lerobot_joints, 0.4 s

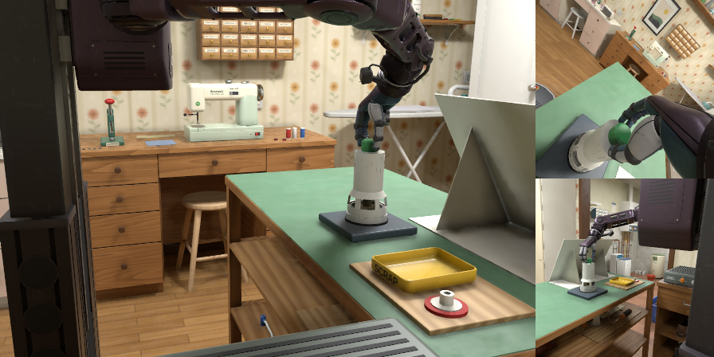R joints 91 38 -107 87 125 -52 -62, 496 -69 176, 0 -1 -100, -9 100 -1, 35, tips 13 15 105, 20 63 106, 5 62 105, -9 36 48, -19 35 43. Torso joints 771. Base. Camera 93 -977 334, 21 95 -23, 98 -21 0
{"j1.pos": 91.1, "j2.pos": 38.2, "j3.pos": -107.2, "j4.pos": 87.3, "j5.pos": 125.0, "j6.pos": -51.6, "j7.pos": -62.2, "grip.pos": 44, "thumb_x.pos": 13.1, "thumb_y.pos": 14.8, "thumb_z.pos": 104.6, "index_x.pos": 20.5, "index_y.pos": 63.0, "index_z.pos": 105.7, "middle_x.pos": 5.0, "middle_y.pos": 62.3, "middle_z.pos": 105.2, "ring_x.pos": -8.6, "ring_y.pos": 35.6, "ring_z.pos": 47.8, "little_x.pos": -18.5, "little_y.pos": 34.9, "little_z.pos": 43.3, "t1.pos": 770.7, "forward.pos": 0.0, "left.pos": 0.0, "turn_left.pos": 0.0}

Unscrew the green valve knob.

{"j1.pos": 109.7, "j2.pos": 36.4, "j3.pos": -134.4, "j4.pos": 104.9, "j5.pos": 98.9, "j6.pos": -18.7, "j7.pos": 0.2, "grip.pos": 45, "thumb_x.pos": 12.1, "thumb_y.pos": 14.8, "thumb_z.pos": 104.6, "index_x.pos": 20.3, "index_y.pos": 64.3, "index_z.pos": 105.6, "middle_x.pos": 5.0, "middle_y.pos": 63.4, "middle_z.pos": 105.1, "ring_x.pos": -8.6, "ring_y.pos": 33.7, "ring_z.pos": 52.8, "little_x.pos": -18.1, "little_y.pos": 32.9, "little_z.pos": 46.9, "t1.pos": 769.7, "forward.pos": 0.0, "left.pos": 0.1, "turn_left.pos": 0.0}
